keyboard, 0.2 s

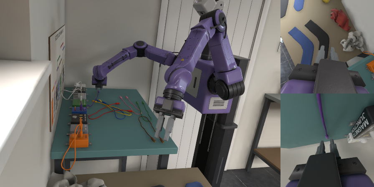R -233 482 1532, -11 71 70, -99 0 -16, 20. L 109 356 678, -20 84 -51, -93 1 38, 20. Base. Camera 1349, 3 31 95, 99 -11 0

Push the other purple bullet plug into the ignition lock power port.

R> a2 f12 w11
